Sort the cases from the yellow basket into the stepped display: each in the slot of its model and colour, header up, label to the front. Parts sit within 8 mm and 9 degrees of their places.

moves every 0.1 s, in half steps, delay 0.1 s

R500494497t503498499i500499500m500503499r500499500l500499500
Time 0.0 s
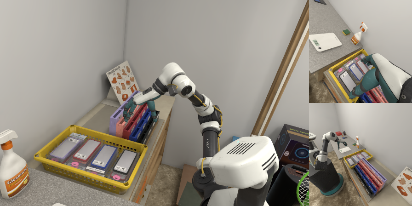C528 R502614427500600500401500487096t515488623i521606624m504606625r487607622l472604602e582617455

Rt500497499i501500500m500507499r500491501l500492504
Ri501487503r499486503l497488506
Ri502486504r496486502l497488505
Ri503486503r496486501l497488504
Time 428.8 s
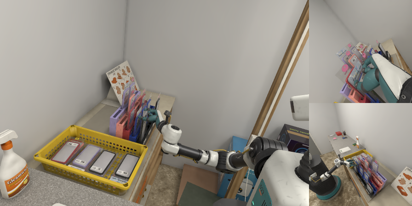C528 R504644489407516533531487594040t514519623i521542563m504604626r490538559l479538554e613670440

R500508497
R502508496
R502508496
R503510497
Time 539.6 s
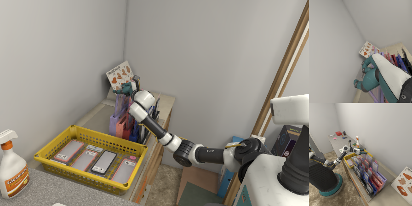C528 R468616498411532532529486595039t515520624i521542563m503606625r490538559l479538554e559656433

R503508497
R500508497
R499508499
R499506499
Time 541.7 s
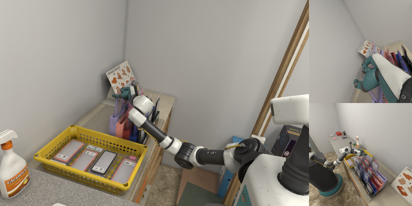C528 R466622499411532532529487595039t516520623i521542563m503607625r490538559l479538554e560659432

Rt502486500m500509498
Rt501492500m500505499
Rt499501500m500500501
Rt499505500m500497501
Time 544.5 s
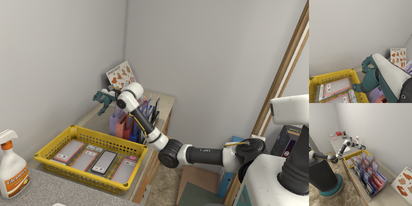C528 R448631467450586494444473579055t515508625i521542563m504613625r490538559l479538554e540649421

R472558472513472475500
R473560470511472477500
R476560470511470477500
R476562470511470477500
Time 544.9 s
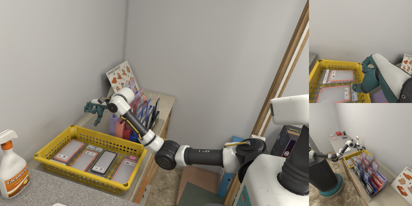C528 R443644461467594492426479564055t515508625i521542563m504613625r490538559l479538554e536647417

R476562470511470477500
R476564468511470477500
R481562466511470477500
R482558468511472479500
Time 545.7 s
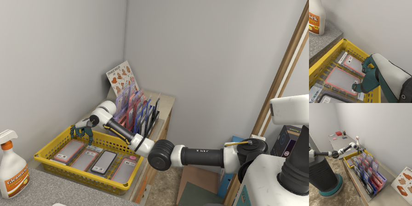C528 R435669451498600498404499529055t515508625i521542563m504613625r490538559l479538554e528641408

hold
R503496497
hold
hold
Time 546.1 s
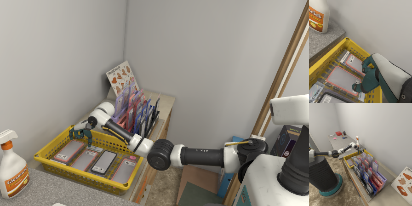C528 R435670450500600499404500527055t515508625i521542563m504613625r490538559l479538554e527640408

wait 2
B494497500
B484491500
B472485500
R513490502501500501500 B464480500
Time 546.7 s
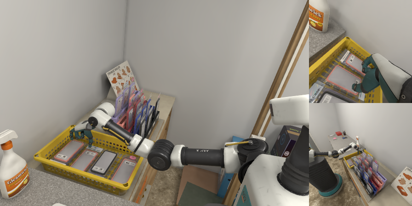C528 R437671450500600499404500527055t515508625i521542563m504613625r490538559l479538554e530640409

R511492501 B458478500
B458477500
B460478500
B467482500
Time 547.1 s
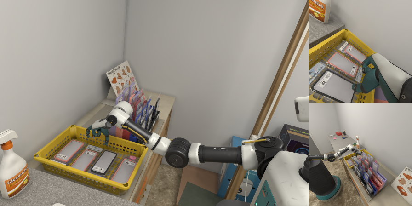C528 R456670457499600500404499527055t515508625i521542563m504613625r490538559l479538554e548641415

B477488500
B488494500
hold
hold
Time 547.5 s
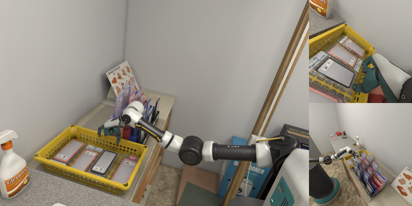C528 R468670461499600500404499527055t515508625i521542563m504613625r490538559l479538554e558640418

hold
hold
hold
hold
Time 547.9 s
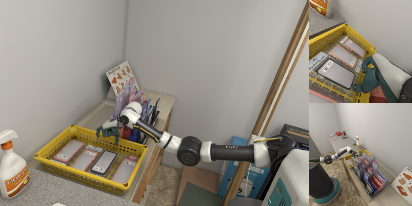C528 R466671460500600500404500527055t515508625i521542563m504613625r490538559l479538554e558640418

hold
hold
hold
hold
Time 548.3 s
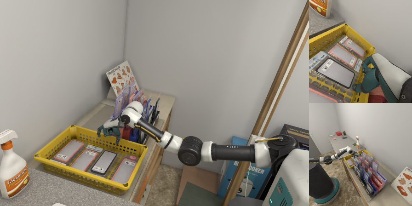C528 R467670461500600500404500527055t515508625i521542563m504613625r490538559l479538554e558640418

Rt500501500m500495501
hold
Rm500495501
Rm500497500
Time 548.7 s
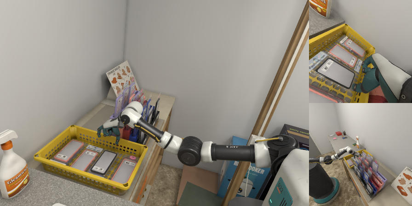C528 R467670460500600500404500527052t515508625i521542563m504610625r490538559l479538554e558640418

hold
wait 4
R500498479
R495500459500498500500
R491506436500496500500
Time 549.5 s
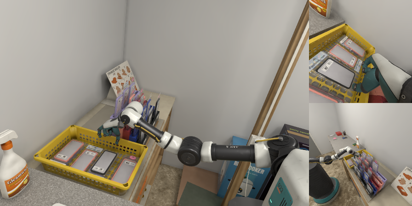C528 R466670460499600500404500527050t515509625i521542563m504606625r490538559l479538554e558641417

R490506423500496500500
R488512409500494500500
R486516400500494500500
R484524399501492501500
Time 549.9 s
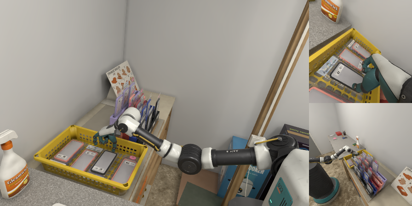C528 R464673445500600500403500524050t515509625i521542563m504607625r490538559l479538554e558645409

R485532406501490501500
R489546424500490500500
R493560447500492500500
R499562472
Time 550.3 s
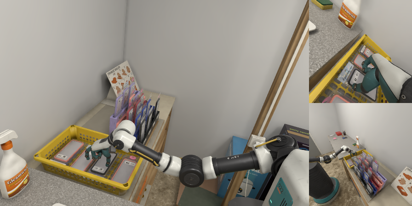C528 R461680427499600500402499518050t515509625i521542563m504607625r490538559l479538554e558650399

R502552490
R501536499
R503526500
R503514497
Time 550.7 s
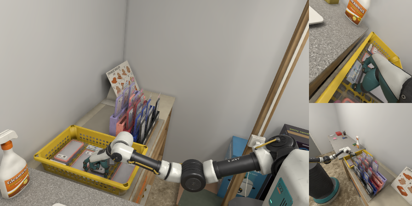C528 R460691424499600500401499516050t515509625i521542563m504607625r490538559l479538554e560653397

R501506499
hold
hold
Rm499500500
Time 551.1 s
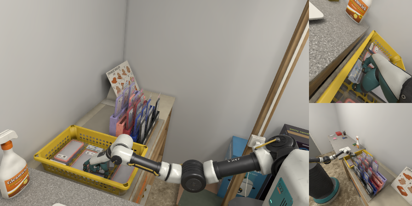C528 R460694424499600500401499516051t515509625i521542563m504607625r490538559l479538554e560653397

hold
Rm499499500
Rt500506499m500493500
Rt500506500m500489501
Rt500507499
R503498497t500508500
Rt499509499
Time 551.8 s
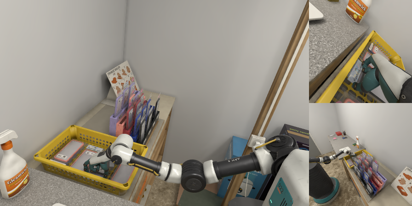C528 R460693424499600500401499516043t515513624i521542563m504600626r490538559l479538554e560653397

Rt499509500
hold
hold
hold
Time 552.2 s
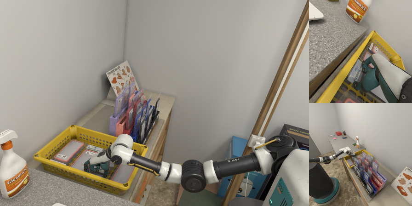C528 R460693424499600500401499516041t515515625i521542563m503601626r490538559l479538554e560653397

hold
R501490499496500501500
R501478501489500502500
R501464504480500505500
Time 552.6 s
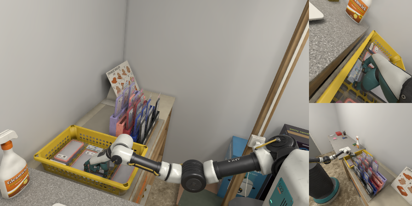C528 R460693424499600499401499516041t515516625i521542563m503601626r490538559l479538554e560653397

R503452506474500507500
R503448503470502508500
R501448499470502508500
R499450496470502508500
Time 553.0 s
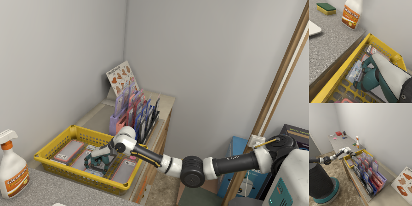C528 R460686424495598483401498517041t515516625i521542563m503602626r490538559l479538554e560652402

R496456490474502507500
R494476476
R491494463499500501500
R493502468
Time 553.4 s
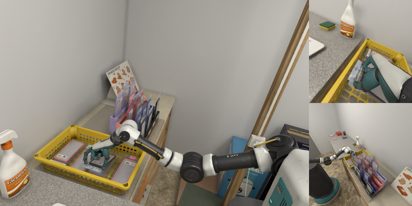C528 R459678422490594467402496519041t515516625i521542563m503602626r490538559l479538554e560651406

R498500486
R503498497501500499500
hold
hold
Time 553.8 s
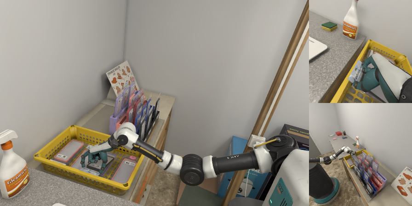C528 R458679418490594468402496519041t515516625i521542563m503602626r490538559l479538554e560651403

Rt502485499m500510498
Rt503481499m500511498
hold
Rt500493499m500507499
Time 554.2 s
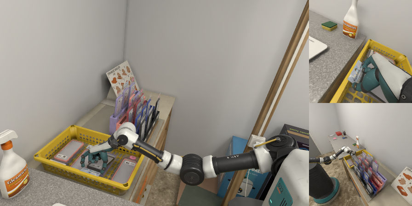C528 R458679418491594468402497518054t516506625i521542563m503608625r490538559l479538554e560651403

Rt498503500m501504500
Rt498506500
hold
Rt500503500
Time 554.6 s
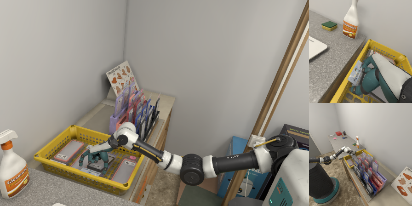C528 R458679418491594468402497518062t515502624i521542563m504615624r490538559l479538554e560651403

hold
hold
R502498496506500500500
R500498492511500498500
R501500489517500495500t500501500
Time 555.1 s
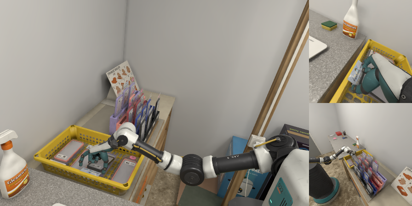C528 R458679418491595470402496518059t515505624i521542563m504615624r490538559l479538554e560651403

R501498489519500494500
R502500487520500495500
R502500487522498494500
R502502487522498494500
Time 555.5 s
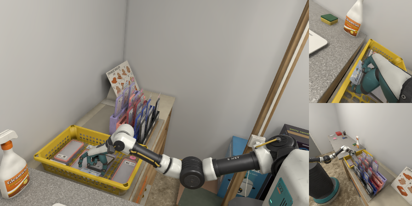C528 R458680417494598483402498518059t515505624i521542563m504615624r490538559l479538554e559650398

R501502489519500494500
R500512492513500496500
R500520494507500499500
R503516497
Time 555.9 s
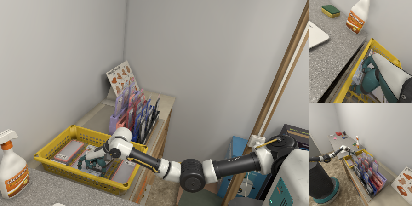C528 R458682415498600494401499517059t515505624i521542563m504615624r490538559l479538554e558650394

hold
hold
hold
Rt500511500m500491502
hold
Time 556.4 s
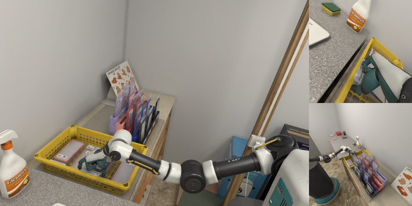C528 R458684415498600494402499517058t515505624i521542563m504615624r490538559l479538554e558650393

Rm500491502
Rm500491501
Rt499505500m499491501
Rt498507501
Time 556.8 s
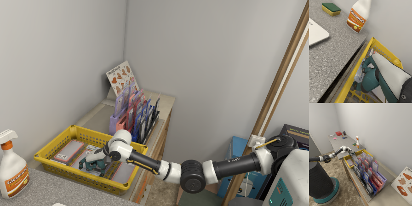C528 R458684415498600494401499517045t516514624i521542563m504606626r490538559l479538554e558650393

Rt498509501
Rt498509500
Rt499510499
Rt500510498
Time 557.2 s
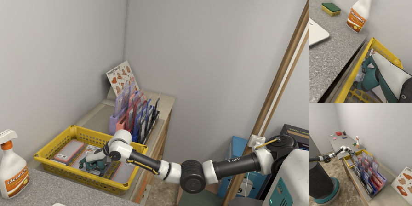C528 R458684415498600494402499517043t514516625i521542563m503605626r490538559l479538554e558650393

hold
hold
R501492499499500501500
R501486501496500501500
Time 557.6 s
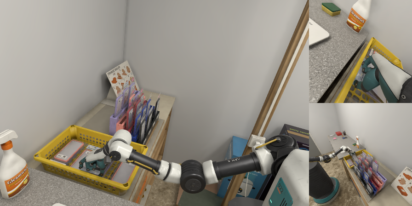C528 R458684415498600494402499517040t514519624i521542563m503606625r490538559l479538554e558650393

R503476506491500502500
R504470510486500505500
R506464513480500507500
R508464515475498509500
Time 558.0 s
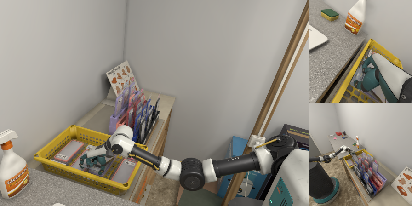C528 R458679417495599486402498517040t514519624i521542563m503606625r490538559l479538554e558650396

R509462519472500511500
R510464523469500514500
R510462526465500515500
R511458528464500514500
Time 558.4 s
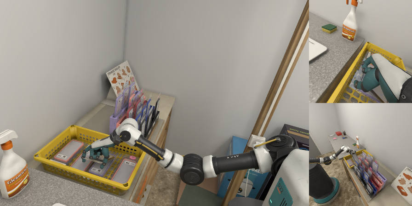C528 R459673421487594467402493518040t514519624i521542563m503606625r490538559l479538554e560652404

R512454532464502514500
R512452532465502512500
R512452532467500511500
R511454530468500510500
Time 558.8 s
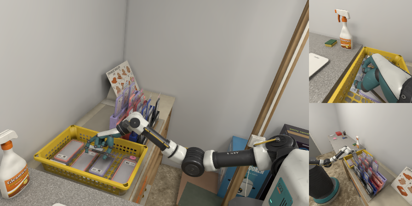C528 R461664426479581445403489521040t514519624i521542563m503606625r490538559l479538554e564652415

R511460528473500508500
R509466522477500507500
R508468517481500506500
R508466517484500503500
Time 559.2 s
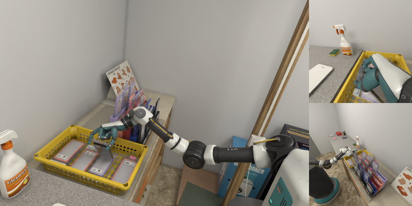C528 R462656432475569432403488523040t514519624i521542563m503606625r490538559l479538554e567650424

R508458517484500503500
R509448519486502505500
R510434523486504505500
R511420528486504505500
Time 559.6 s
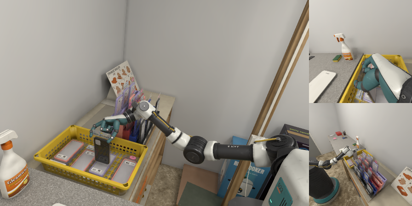C528 R463647436473560425404488525040t514519624i521542563m503606625r490538559l479538554e568647429

R514404531487506504500
R518398535489510502500
R521394538490514501500
R522394539492516500500
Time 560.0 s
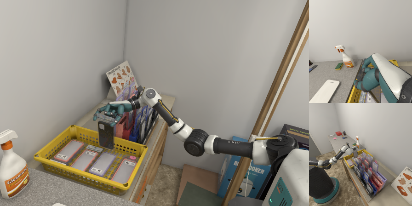C528 R466629443467552421406488532040t514519624i521542563m503606625r490538559l479538554e569641435

R525392540494518500500
R525394540494520500500
R529394541494522500500
R532396541494522500500
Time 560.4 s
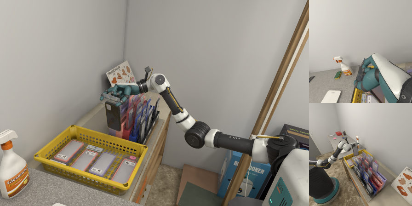C528 R470607452457549424411490545040t514519624i521542563m503606625r490538559l479538554e569634440

R534398544497524500500
R536402546497526500500
R541408552497528503500
R545416559497532503500
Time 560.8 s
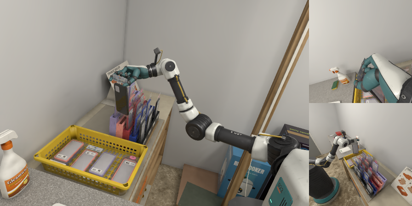C528 R476588462444547431420492560040t514519624i521542563m503606625r490538559l479538554e569625443

R549432566497534503500
R553448571497536503500
R555468577497538503500
R558482583500538503500
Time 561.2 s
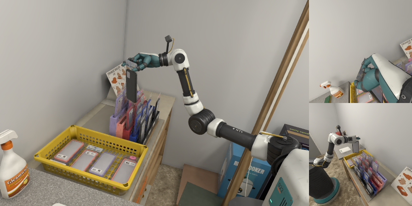C528 R485576477428544446437492577040t514519624i521542563m503606625r490538559l479538554e572620448

R556496584500538503500
R556506584500540506500
R555512580500540506500
R554516578500538506500
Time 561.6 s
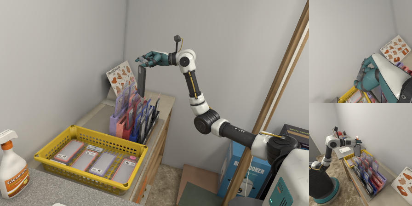C528 R496576496415541468461491592040t514519624i521542563m503606625r490538559l479538554e580623454

R552518577500538506500
R552524577501538507500
R550526574501538510500
R548530575501538510500
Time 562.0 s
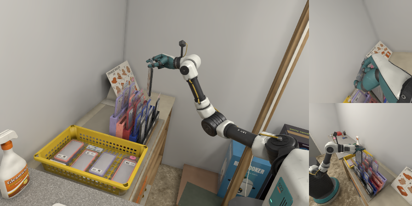C528 R506581513408537492487490599040t514519624i521542563m503606625r490538559l479538554e592629460

R544534573501538510500
R537538571502536511500
R530536564502532511500
R525534555501528510500
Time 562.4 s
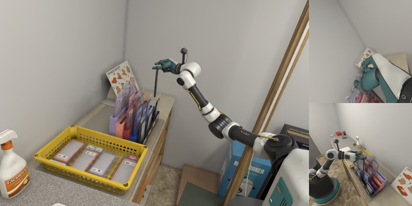C528 R514588529406530516513490599040t514519624i521542563m503606625r490538559l479538554e603633463

R519522536501520507500
R512514522503514506500
R508504509
R504500502
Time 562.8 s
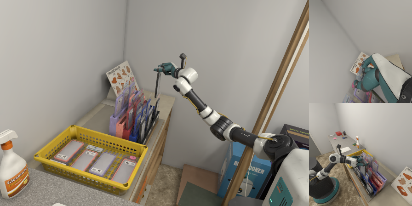C528 R518593537408525529527490596040t514519624i521542563m503606625r490538559l479538554e605636463

hold
hold
R502506496500502500500
R500520494500502503500
